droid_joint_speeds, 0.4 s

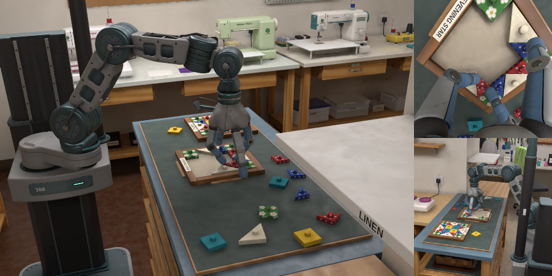R joints -46 -17 28 79 0 74 -27, 377 509 48, 0 0 -100, 0 100 0, 21, tips 0 -20 157, 107 0 151, 0 20 157, -106 0 151. Torso joints 499. Base. Camera 1373 183 547, -89 23 -39, 27 96 -4

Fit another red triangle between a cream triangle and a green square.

[0.00, 0.00, 0.01, 0.00, 0.00, -0.01, 0.00, 0.89, 0.000, -0.013, 0.003, 0.028, 0.000, -0.020, 0.000, 0.016, 0.005, -0.028, 0.000, -0.019, 0.000, 0.000, 0.000, 0.000]
